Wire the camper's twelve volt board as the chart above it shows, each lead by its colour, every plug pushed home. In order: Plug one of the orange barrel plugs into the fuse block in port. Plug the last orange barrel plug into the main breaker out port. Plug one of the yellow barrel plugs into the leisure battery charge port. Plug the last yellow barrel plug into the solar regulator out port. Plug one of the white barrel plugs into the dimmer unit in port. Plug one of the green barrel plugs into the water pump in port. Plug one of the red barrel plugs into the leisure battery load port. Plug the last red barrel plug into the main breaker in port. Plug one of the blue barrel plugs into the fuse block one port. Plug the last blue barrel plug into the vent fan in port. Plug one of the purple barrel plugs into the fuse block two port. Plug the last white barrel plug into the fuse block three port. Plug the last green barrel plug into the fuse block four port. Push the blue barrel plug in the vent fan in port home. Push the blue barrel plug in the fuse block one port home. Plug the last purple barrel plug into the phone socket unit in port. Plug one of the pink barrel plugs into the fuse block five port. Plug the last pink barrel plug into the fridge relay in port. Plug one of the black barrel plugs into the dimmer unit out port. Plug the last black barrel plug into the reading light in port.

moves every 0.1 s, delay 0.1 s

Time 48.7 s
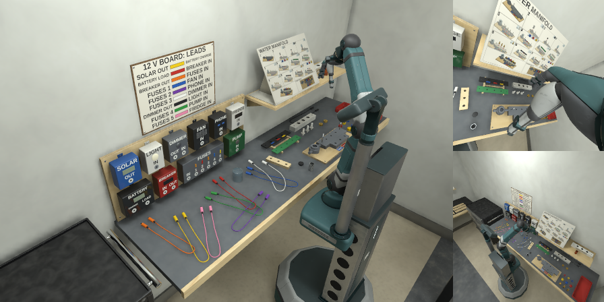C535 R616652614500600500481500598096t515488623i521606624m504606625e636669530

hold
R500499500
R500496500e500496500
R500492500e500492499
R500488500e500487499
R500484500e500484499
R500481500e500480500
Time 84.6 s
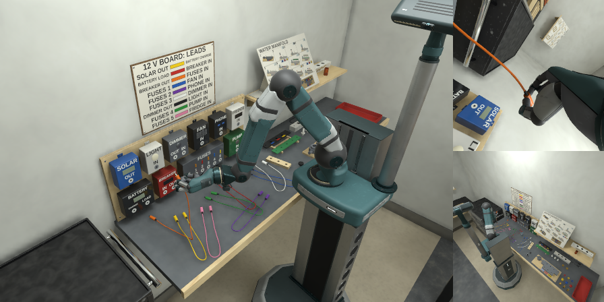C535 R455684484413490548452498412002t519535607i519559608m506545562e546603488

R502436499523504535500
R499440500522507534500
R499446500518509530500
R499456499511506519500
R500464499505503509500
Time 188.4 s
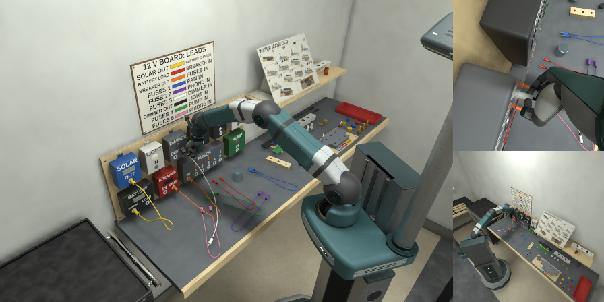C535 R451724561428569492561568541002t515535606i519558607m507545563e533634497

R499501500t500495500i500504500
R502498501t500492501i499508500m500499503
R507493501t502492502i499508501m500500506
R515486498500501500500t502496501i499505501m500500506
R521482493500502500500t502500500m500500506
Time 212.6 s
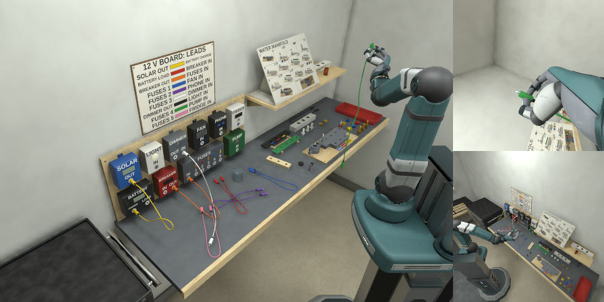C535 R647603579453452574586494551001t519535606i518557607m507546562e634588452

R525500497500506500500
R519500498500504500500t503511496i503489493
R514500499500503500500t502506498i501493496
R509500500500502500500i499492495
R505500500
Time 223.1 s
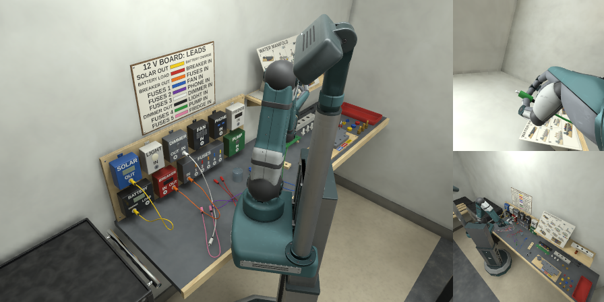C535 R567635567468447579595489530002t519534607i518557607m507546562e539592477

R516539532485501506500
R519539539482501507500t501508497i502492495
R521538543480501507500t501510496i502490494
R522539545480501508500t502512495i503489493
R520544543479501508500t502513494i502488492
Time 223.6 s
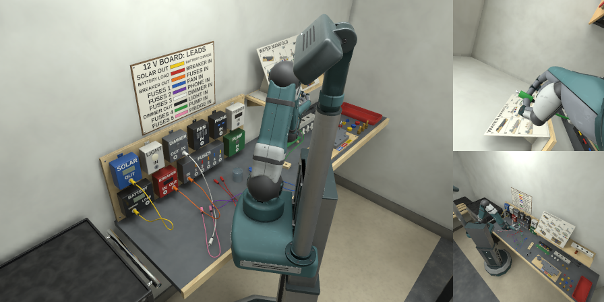C535 R577656588474470592595510530002t518534607i521557608m507546562e544598489

R517550539478500508500t502514493i500486490
R512555535478500508500t504515492i496486489
R508559531477499506500
R502561526475497500500i501485490
R496560521473494493500
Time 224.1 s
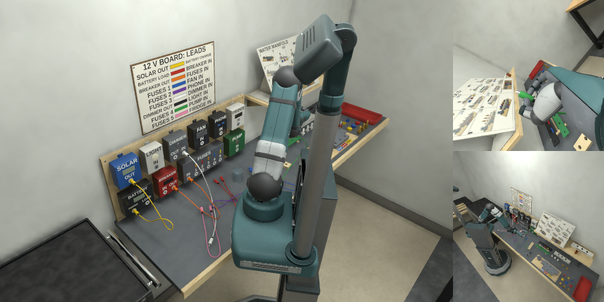C535 R582687606474505597593529523001t519535606i519557607m507546562e549607502

R489559516471490484500
R484558512470485478500
R481557511470481476500
R479557511471478477500
R476557511474477479500
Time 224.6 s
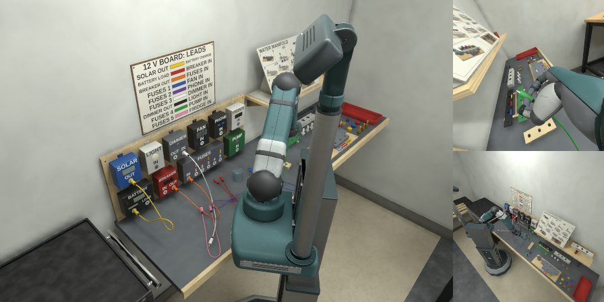C535 R572724613463567564590509542001t519535606i518557607m507546562e550617513

R470555511477477483500
R460550509482481490500
R450544507487486497500
R443540506491490501500
R440538506492492503500
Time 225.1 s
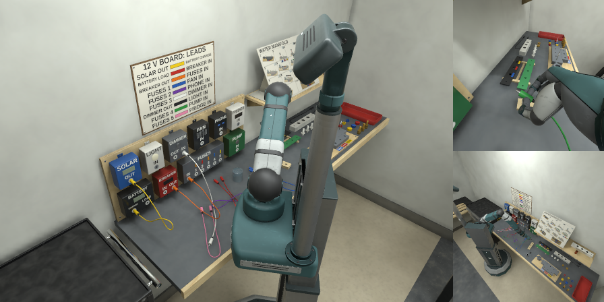C535 R550748616457584534576513563001t519535606i518557607m507546562e543631526

R441536506493493503500
R444534507494493503500
R453527509496494502500
R463519512497495501500
R475511512499497501500
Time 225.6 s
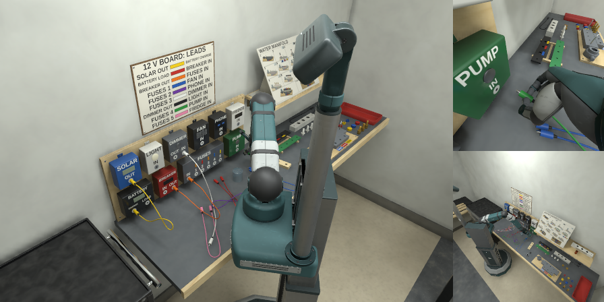C535 R524764620451585520568523570001t519535606i518557607m507546562e531645533

R484506511500498501500
R493502506500499500500t501513494i503487491
Rt501508497i502490494
R500500500t501505498i502493495
hold
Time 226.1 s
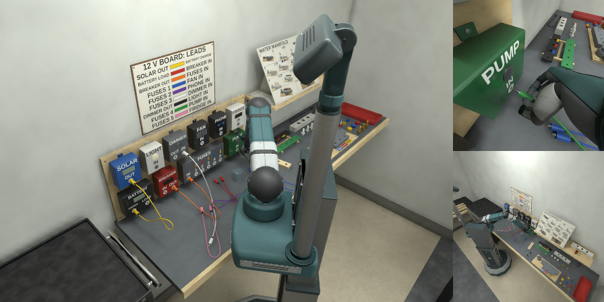C535 R520766623450585518566524571002t519534607i519557607m507546562e529649534

hold
hold
R500499500
R503499497
R507500492500501500500
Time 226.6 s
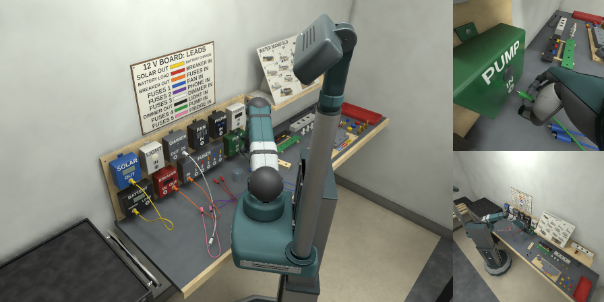C535 R521766622450585519566524571003t519534607i520557607m507546562e529648534

R513506487505500498500
R517515484512497495500
R514523485514496494500t501508497i501492496
R507525492510497496500t501510496i501491495
R502522498505498498500t501511495i501489494
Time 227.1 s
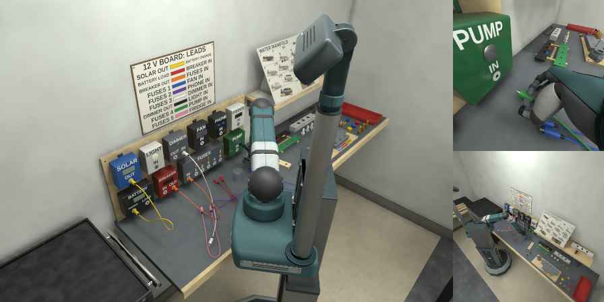C535 R526774617455584530564508576002t519534607i520557607m507546562e533652535

R500517500503500500500t501510496i501490494
R500510500502501501500t501506498i501493496
R500505499
Rt501507497
hold
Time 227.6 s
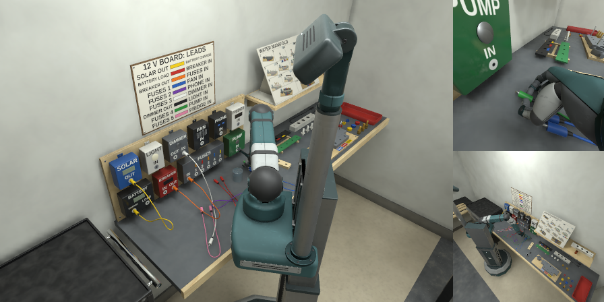C535 R527779617455583533564505576003t519534607i519557607m507546562e533657536

Rt501509496i501491495
hold
Rt500504499i500496498
Rt500499500i500501500
Rt500497501i500503500
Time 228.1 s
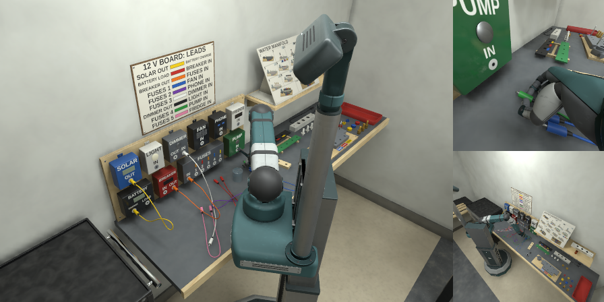C535 R527779617455583532564505576003t519533607i519558608m507546562e533657536

Rt500495501i500505500
Rt499494500i500508500m500499504
Rt498497499i499506500m500499506
Ri499504500m500500506
Rt499501499m499500506
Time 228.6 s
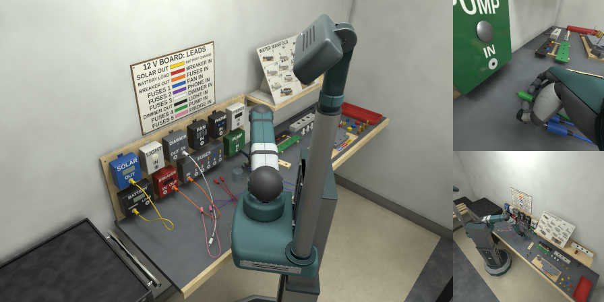C535 R527779617455583533565505576013t518527607i518566607m507545569e533657536

Ri499501500m499499505
Ri499501501m500499504
Rm500500502
Rm500500502
hold
hold
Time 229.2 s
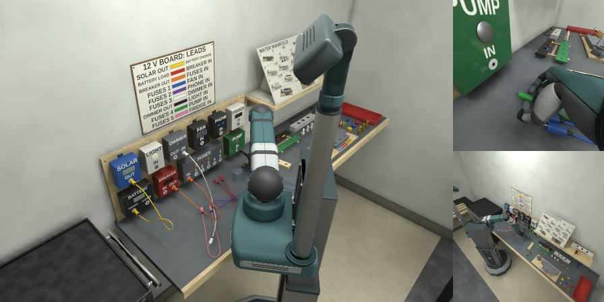C535 R527779617455583533564505576012t517528606i517566608m506544574e533657536

hold
R500502499i499500501
R501504498
hold
R500504498
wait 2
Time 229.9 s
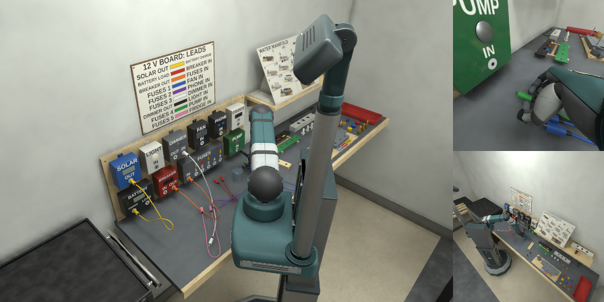C535 R527779617455583533564505576011t517528606i517565608m506543574e533657536

Rt500505500i500495500
hold
R499504498
Rt500502500i500496501
Ri500496501
Rt500497500i500496501
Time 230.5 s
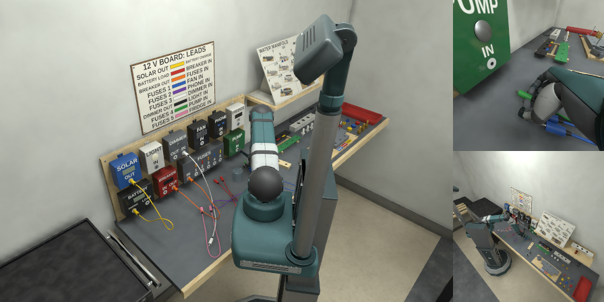C535 R527779617455583533565505576004t517533607i518560608m506543574e533657536

Rt501503497i501496498m500500499
Rt501510494i501492495m500500497
Rt502516492i503489493
Rt501513493i502490494m500500497
R499498500t502514494i501487494m500500497
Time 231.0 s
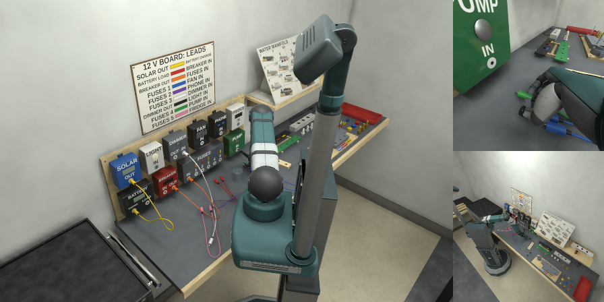C535 R527779616455583533565505576001t518534605i522558607m506544571e533657536

R499491500i499487493m500500497
R499484500t502512495i502488494m500500497
R500481500t501508497i501492496m500500497
R500486500t501505498i499494497m500500497
R500493501t501506497m500500497
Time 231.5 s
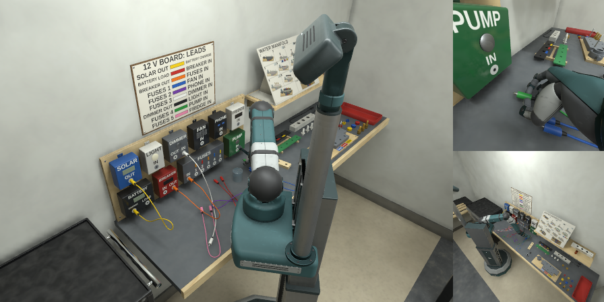C535 R527773616455583533565505576001t517535606i520558608m506544566e533651535

Rm500500497
Rm500501498
hold
R499496501498502502500
R498490503494504504500
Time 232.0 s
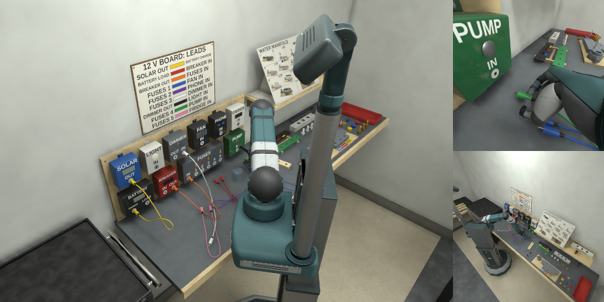C535 R527772616454583532565506576002t517534606i518558608m506545563e533650535

R494485508490506507500
R488482516487507508500
R485485518488506507500
R487493515493503504500t502508496i502492496
R491500509t502510495i502491495
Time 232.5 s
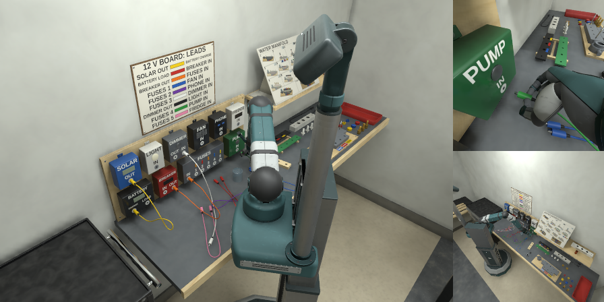C535 R521765622447582523570527566002t517534606i518558608m506545563e530648534

R496501504500499500500t502511494i502489494
Rt501507496i501493496m500501499
Rt501506497i501494497
hold
hold
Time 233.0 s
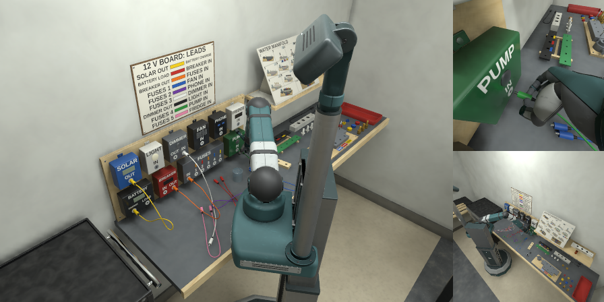C535 R520765624447582522570527566002t517534606i519558608m506546562e529649534

R498499502498500500500
R496499503496500500500
R495500504
R495500504498499500500
R495499504
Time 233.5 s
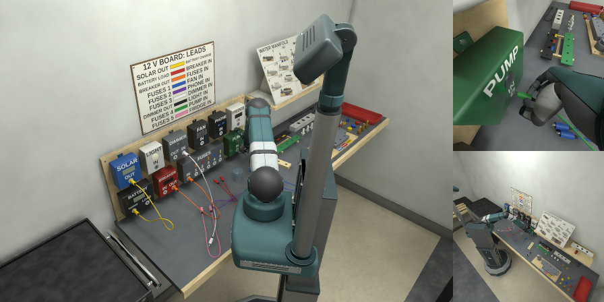C535 R518765625447583519570530565002t517534606i519558608m506546562e529650535

R496499504
Rt501508496i501492495
Rt502510496i502491495
R498500502t502511495i502489494
Rt503512494i503488493
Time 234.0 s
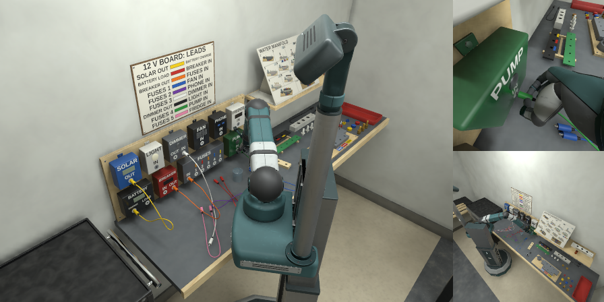C535 R518765626447583518569531565002t517535605i519558607m506546562e528651535

Rt503514493i503487492
Ri501486491
Rt503513493
hold
hold
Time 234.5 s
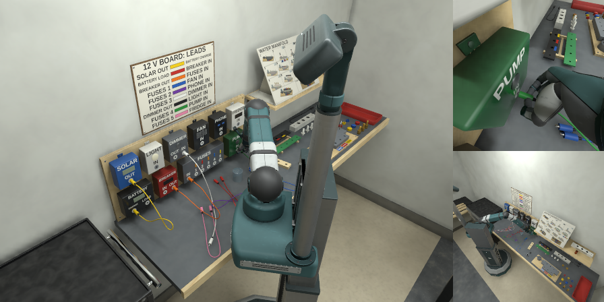C535 R517765626447583518569531566001t516535605i518558608m506546562e528651535

hold
hold
R498500503
R496501505500499500500
R494500506
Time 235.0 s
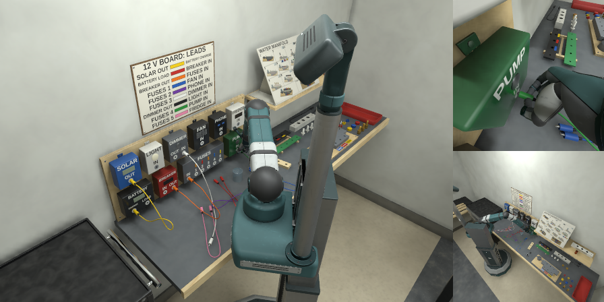C535 R517765627447583517569531566001t515535605i518558607m506546562e528651535

R493499507
R494499507501499500500
hold
hold
hold
R498500503t503507497i502493496
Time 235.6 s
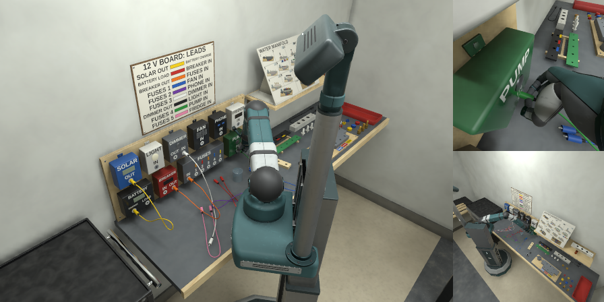C535 R516765628446583518569530566001t515535605i518558607m506546562e527652535

R498500502t500500501i500499500
R499500502t500498500i500502500
R499499501t500495500i499504500
R502497500499500500500
R506491498500501500500
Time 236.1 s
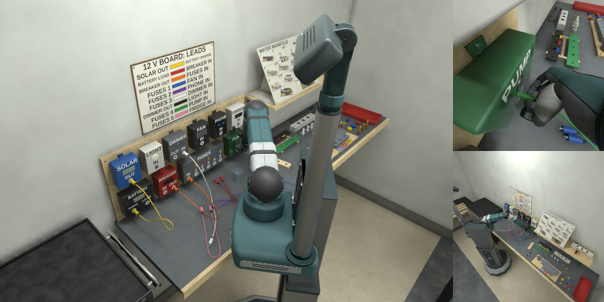C535 R516765628447583517569530566008t515531605i518562607m506546562e527651535

R513484494500502500500t501499501i500502500m500499503
R517479490500503500500t502499501m500498507
R521479485500503500500t502499501m500498507
R522482482500503500500m500499507
R517487485499503500500m500500505
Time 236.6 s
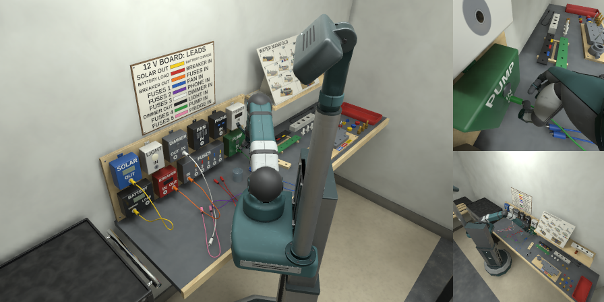C535 R524756623447583520571530563009t517530606i518564607m506543569e532640531

R510492490499502500500m500500504
hold
R501499499
hold
hold
hold
